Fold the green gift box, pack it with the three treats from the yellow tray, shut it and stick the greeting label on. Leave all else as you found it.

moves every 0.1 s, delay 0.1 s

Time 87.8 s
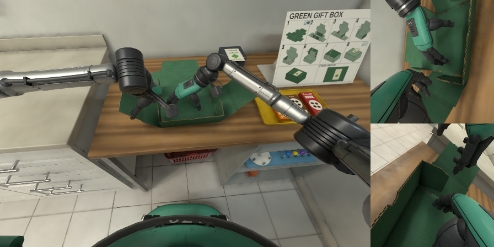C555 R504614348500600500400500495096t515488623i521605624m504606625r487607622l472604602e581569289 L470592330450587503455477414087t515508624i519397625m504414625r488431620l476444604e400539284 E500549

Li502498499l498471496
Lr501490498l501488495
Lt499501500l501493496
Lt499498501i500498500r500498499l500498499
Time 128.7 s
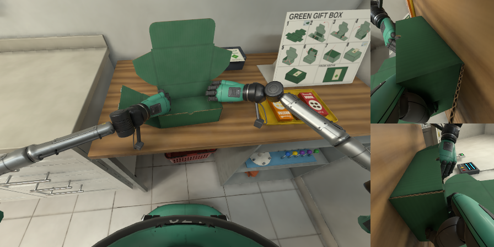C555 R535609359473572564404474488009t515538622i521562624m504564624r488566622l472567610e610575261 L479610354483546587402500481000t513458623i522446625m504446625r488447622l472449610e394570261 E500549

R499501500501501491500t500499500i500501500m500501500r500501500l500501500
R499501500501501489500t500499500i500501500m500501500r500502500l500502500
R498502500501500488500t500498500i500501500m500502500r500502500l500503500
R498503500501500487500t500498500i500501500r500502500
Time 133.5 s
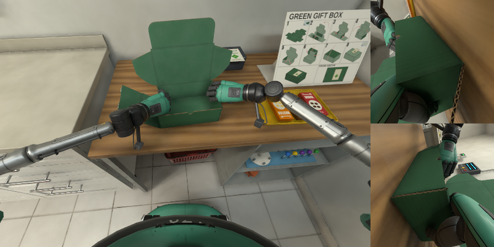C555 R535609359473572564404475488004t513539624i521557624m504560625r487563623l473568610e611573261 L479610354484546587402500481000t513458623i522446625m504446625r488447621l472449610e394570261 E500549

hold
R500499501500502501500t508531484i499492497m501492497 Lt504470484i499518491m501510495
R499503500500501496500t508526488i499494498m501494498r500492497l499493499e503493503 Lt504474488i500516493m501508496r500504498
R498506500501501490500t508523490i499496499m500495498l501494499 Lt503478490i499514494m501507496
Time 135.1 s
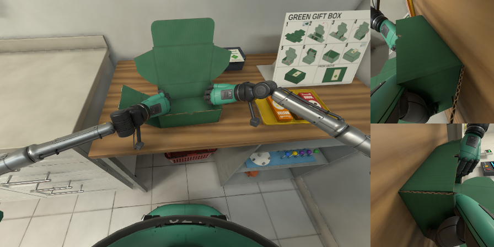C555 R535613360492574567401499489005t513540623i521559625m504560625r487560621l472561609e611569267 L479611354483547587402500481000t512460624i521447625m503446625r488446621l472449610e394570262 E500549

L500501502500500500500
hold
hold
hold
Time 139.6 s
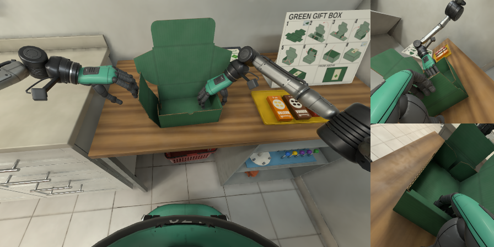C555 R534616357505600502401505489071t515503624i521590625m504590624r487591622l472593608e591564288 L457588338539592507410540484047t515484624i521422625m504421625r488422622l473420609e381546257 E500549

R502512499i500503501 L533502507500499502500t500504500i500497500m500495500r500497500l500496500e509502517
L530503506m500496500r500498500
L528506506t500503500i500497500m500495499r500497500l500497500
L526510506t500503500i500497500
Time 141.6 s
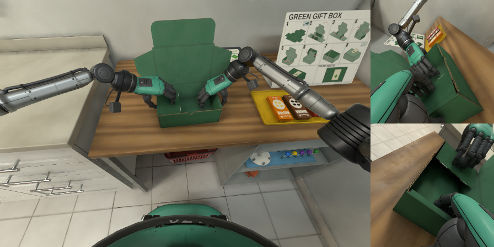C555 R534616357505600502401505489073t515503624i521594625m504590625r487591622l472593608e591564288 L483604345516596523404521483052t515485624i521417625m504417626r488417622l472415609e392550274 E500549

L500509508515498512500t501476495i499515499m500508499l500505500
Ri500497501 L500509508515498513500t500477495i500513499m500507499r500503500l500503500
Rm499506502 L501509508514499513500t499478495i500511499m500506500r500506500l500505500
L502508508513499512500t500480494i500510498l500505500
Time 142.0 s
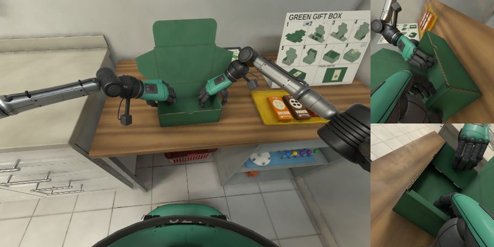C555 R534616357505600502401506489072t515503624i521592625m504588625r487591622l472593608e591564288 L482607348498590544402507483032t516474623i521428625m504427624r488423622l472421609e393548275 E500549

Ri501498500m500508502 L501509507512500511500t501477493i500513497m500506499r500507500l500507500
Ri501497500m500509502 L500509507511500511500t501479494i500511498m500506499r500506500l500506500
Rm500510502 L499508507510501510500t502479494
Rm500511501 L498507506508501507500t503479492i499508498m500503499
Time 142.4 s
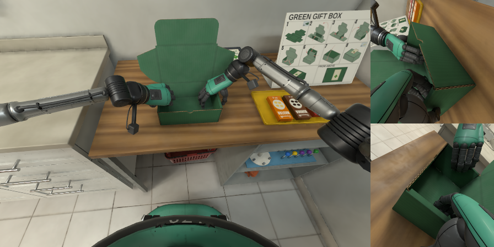C555 R534616357505600503401506490070t515503624i520591625m503587625r487591622l472593608e591564288 L481609351484579559402494482017t515467622i521435624m504434623r488431622l472429609e394550276 E500549

Ri502498500m500512501 L496509504505500504500t503476491i499512497m500505499r500503500l500503500
L492510505502500502500r500504500l500504500
Ri502498501m501512502 L490511505501500501500t504476490i500515496m500505499
Ri501498501 L490511506500499499500t504475489i500516495
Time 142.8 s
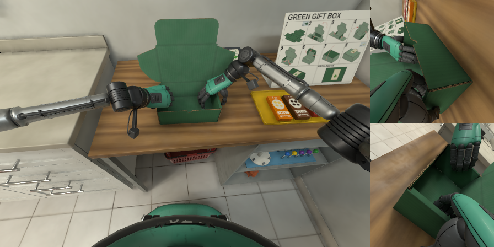C555 R534616357505600503401506490072t515503624i522591625m503589625r487591622l472593608e591564289 L479609351482574565402491483015t514465622i521434624m504435623r488435622l472433609e393552275 E500549

Rm502511502 L490511506500499497500t504474488
Ri500497500 L490510506500499496500
Rm503511501 L491509506500498495500
L492508506500498495500t505476489i499518495m501507498r500504499
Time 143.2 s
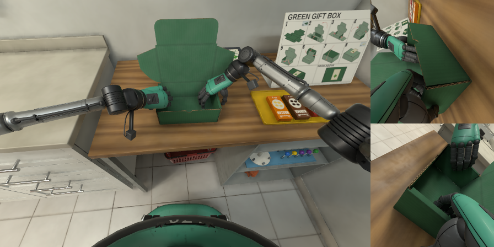C555 R534616358505600503401505490072t515503624i522591626m503590625r487591622l472593608e591564289 L478609351488573567401499484014t514462621i521433624m504434624r488436622l472434609e391552272 E500549

Rm503512501 L492508506500499494500r500506498
Ri499498500 L492507505500499494500
L493507504500498494500
L493506505501498493500
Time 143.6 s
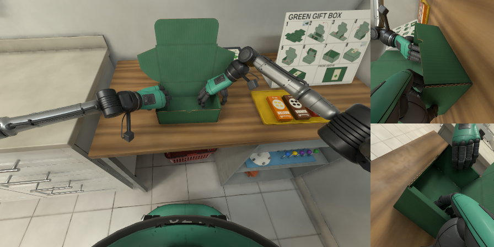C555 R534616357505600503401505490073t515503624i522590625m505594625r487591622l472593608e591564288 L478609351496573568402509484013t513461621i521433625m504433624r487435622l472434609e389553269 E500549

Rm501505501 L493505505501498493500m500509497
Ri499500500m501502502 L493505505501498493500t507475489i499520494m500512496
Rm500499502 L494504505501499493500l500503500
Rm500497502 L494504505501499493500
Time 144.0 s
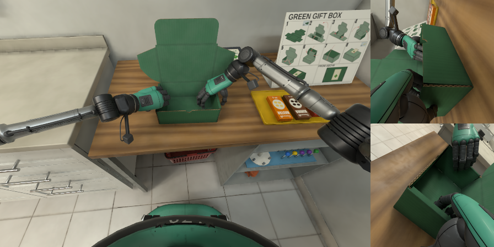C555 R534616357505600502401505489075t515503624i521589625m505599625r487591622l472593608e591564288 L478610351504572569403520484013t511461621i521434625m504433625r487433622l472434609e388555266 E500549

Rm500495502 L494503505501498493500
Ri500501500m500494502 L494503505500498495500t510476489m500513495r501510497
Ri500502500m500493502
Rm500491502
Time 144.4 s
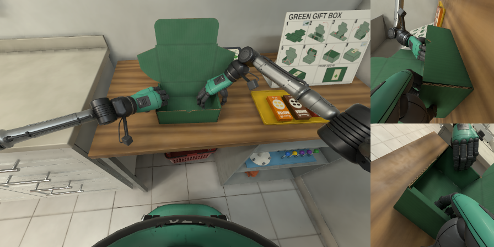C555 R534616357504600502401505489075t515503624i521589625m504598625r487591622l472593608e591564288 L478610351509571570405528485012t511461621i520434625m504432625r487432623l472437609e387557263 E500549

Ri500503500m500490502
Rm500489502 L495503505500498501500t508482492i500514495m500510496r501508498
Ri500503500m500488502 L495504505499498505500t503494498i500505499m500504499r500503499
Rm500487502 L496505505498498509500t500501500i500499500m500499500r500499500l500499500
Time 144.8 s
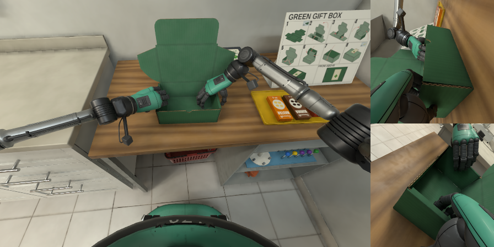C555 R534616357504600502401505489075t515503624i521591625m504597625r487591622l472593608e591564288 L478610351508571570405526485012t511461621i521434625m504432625r488431623l472437609e388557263 E500549

Ri501500500m500486502 L496506505497498512500t500502500i499499500m500499500r500499500l500498500
Ri500499500m500486501 L497507505497498513500r500499500e505490514
Rm500486501 L497507505497498514500e506491515
Ri500499500m500485501 L498507505496498514500e507494514
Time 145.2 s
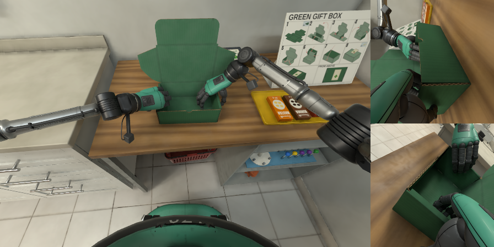C555 R533616357504600502401505489074t515503624i521591625m504595625r487591622l472593608e591564288 L478610351496573569402510484018t511462621i520429626m504429626r487429623l472435609e389554268 E500549

Rm500485501 L498507504496499514500t504507503i501504499r500504498l501499500
Rm501484501 L497507503497499513500t505499501i501509498m500505498r500505498
L496505503498499506500t505484495i501516496m500508497r500505498
Rm501483501 L495504502499499498500t505470486i500523493m501512496r501505499
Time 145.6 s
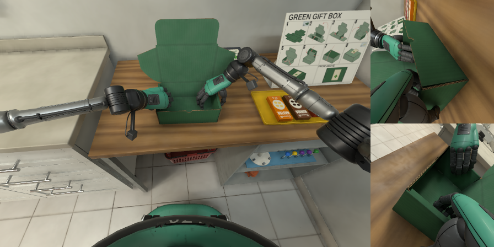C555 R533616357504600502401504488074t515503624i521591625m504594625r487591622l472593608e591564288 L478611352484573567402493483020t515464622i520428625m504430625r487433621l473434609e392552273 E500549

Rm500484500 L494504502500499494500
L494503502500499494500t503475488i500523494r500504499
L495502502500499494500r500505499
Rm500495501 L495502502500499493500r500506498
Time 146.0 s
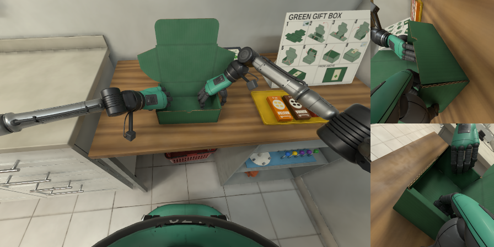C555 R534616357505600502401505489068t515503624i521593625m504581625r487591622l472593608e591564288 L478611352490573567401502484015t515460621i521430625m504431625r488433622l473434609e391552271 E500549

Rm500500501 L495501502501499491500t504475487i498522493m500512496l500502500
Ri500496501m500503501 L495501502501499491500
Ri500495501m500505501 L496500502501499491500
Rm500507501 L496499502501499491500
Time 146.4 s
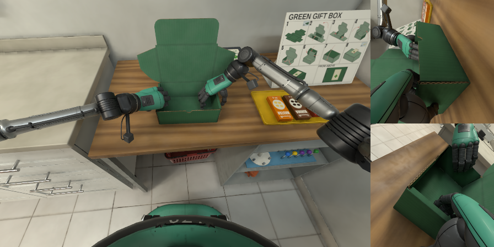C555 R534616357505600502401505489068t515503624i521594625m504580625r487591622l472593608e591564288 L477611352499573568402514484008t515459621i520437625m504434624r488433621l473432610e389553268 E500549

Ri499494501m499509501 L496498502501499490500t505475488i500514495m500509497r501507498l501505499
Ri499493501m499511501 L496498502502499490500i500511496
Ri499492501m499512501 L497498503501498493500t505475488m500507498l500507499
Ri500491501m500512501 L497498503i500509497l499506499
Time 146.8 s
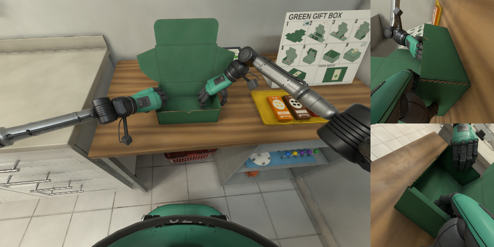C555 R534616357505600502401505489070t515503624i521595625m504583625r487591622l472593608e591564288 L477611351508571570405526485005t515459621i520441624m504436624r488432622l473429610e388556264 E500549

Ri500490501m500513501 Lr500508497
Ri500489501m500513501 Ll500507499
Ri499488501m500513501 L498499504500499499500t505478489i500508497
Rm499513501 L499502504499499504500t504483493i500505499m500506498l501506499
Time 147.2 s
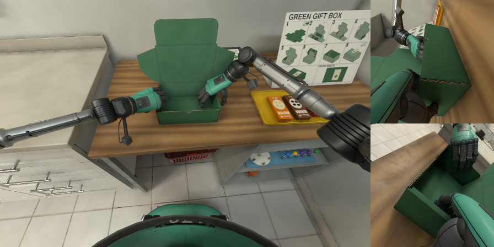C555 R534616357505600502401505489072t515503624i521595625m504588625r487591622l472593608e591564288 L477611351508571570405526484005t515458621i520440624m504436625r488432622l472429609e388556263 E500549

Ri499487501m499513501 L499505504498498510500t504486494i500503499m500505498r500507498
Ri500487500 L499508504498498513500t503488496i500502500m500504499
Ri500488500m500510501 L500512504497498514500t503490497i500502499m500503499r500505498
L499514504497498512500t503492497i500502499
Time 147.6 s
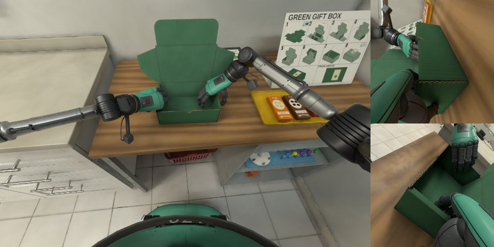C555 R534616357505600502401505489072t515503624i520588625m503593625r487591622l472593608e591564289 L477612352497572569402511484005t514458621i521439625m504436625r488434621l472432609e389554268 E500549

Ri500494500 L499514503497499509500t504492497r500503499
Rm501505501 L499512503i500503499m500504499r500502500
Ri500499501m501503502 L499511502l500499501
Ri500501501m501500502 L498511502m500503499
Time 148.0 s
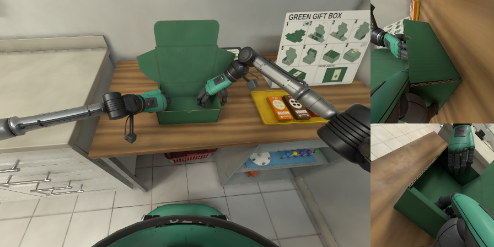C555 R534616357505600502401505489072t515503624i521583625m503599624r487591622l472593608e591564288 L477615352489573568401501483006t514459622i521439624m504437625r488435620l473434608e391554271 E500549

Ri501503501m501497502 L498513502t504492498i500503500
Ri501505500m501495502 L498515502l500501500
Ri501506500m501493502 L498516502499499501500t502491497i500506498r500500501
Ri501507500m501492502 Li500506498m500503499
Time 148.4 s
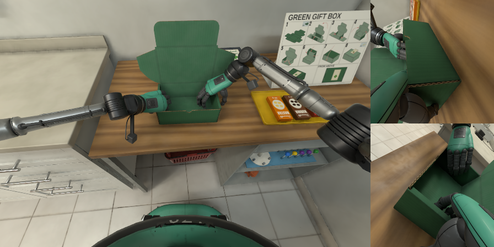C555 R534616357505600502401505489073t515503624i521583626m504599625r487591622l472593608e591564289 L477616352490574566401501483006t514460622i521439625m504437624r488436621l473433609e392554272 E500549

Ri501508500m501490502 Ll500501500
Ri501508499m501489501 Lr500501500
Ri500508499m501487501 Lr500502500
R503511499t500504500i500501499m501495501r500497500l500499500 Lt503493498i500504499r500501500
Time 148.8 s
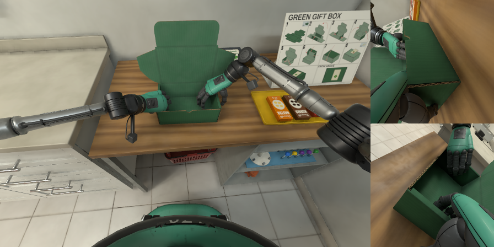C555 R534616357504600503401505489075t515503624i522590626m503598625r487591622l472593608e591564289 L478616352489575565402501483006t513460622i521440624m504438624r488436622l473435609e392554272 E500549

R504504500i499495500m501492501r500496500l500497501 L497510503t501498500i500501500m500501500
R503496500m501493500l500496501 L497507502t500501500i500499500m500499500r500499500l500499500
R501489501t500501500i500498500m501493500e502490504 L498503502t500501500i500499500m500498500r500498500l500498500
R499482502t501508500i500495500m500501500 L498500502t500502500i500498500m500498500r500497500l500497500
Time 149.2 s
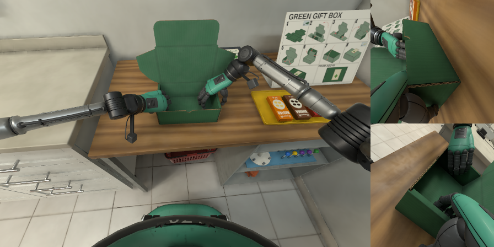C555 R534615356507600502401507489067t515507624i521587625m504591625r487587622l472589609e591564288 L477616351489575565402501483008t513461623i521439625m504437624r488435622l473434609e392554271 E500549

R499480501t501516499i500491500m500499500 L498497501t500502500i500497500m500497500r500496500l500497500
R498480500t500499500i500499500m500495500 L499493500t500508500i500494500m500495500r500494500l500495500e498495500
R499476498i500503500 L500483497t501510501i500494501r500497500l500497500
R500472495 L500472495t502509502i500496501m500498501r500499500l500498500
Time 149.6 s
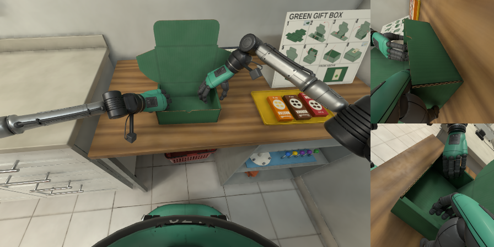C555 R534606356508600502401508489056t515514624i521583625m504588625r487587622l472588609e592560289 L477613351488574566402500482018t513466623i521434625m504433624r488430622l473430609e391553270 E500549

R502467492 L499462492500499500500t502506501r500501500
R506467490 L497457491499497499500
R513475490499502501500 L492464493498494496500t501502500
R522485492499503501500 L486476495496490493500
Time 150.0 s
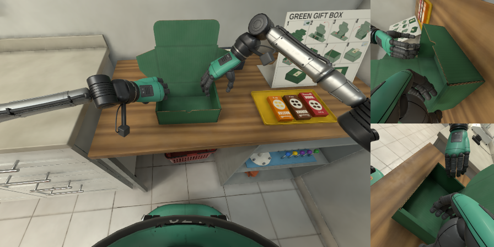C555 R536593353508600502401509489063t515508624i521586625m504586625r487587622l472588609e596556288 L476597348488574566402502479027t515474624i521432626m504432625r488430622l473429609e388546269 E500549

R529494494499504501500 L481486498495487491500
R532498494500504502500 L478491499494485490500
R533500494500504502500e522496483 L476494500494484490500
R534500494500504502500 L476494500495484490500
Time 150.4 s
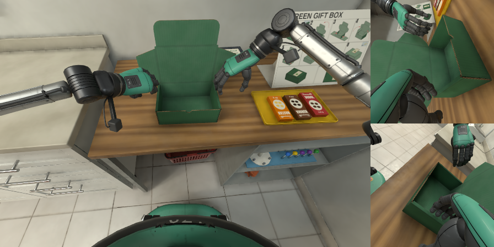C555 R548590350506600501400506495063t515508624i521586625m504586625r487587622l472588609e604555282 L468591347486581557409512460028t515475624i521432626m504432625r488430622l473429609e384544262 E500549

R534500494499504501500 L476494499495484490500
R533501494499504501500 L476493500494484490500
R531501495500504501500 L476492500494485490500
R529503495500504501500 L477490500494485490500m500499500
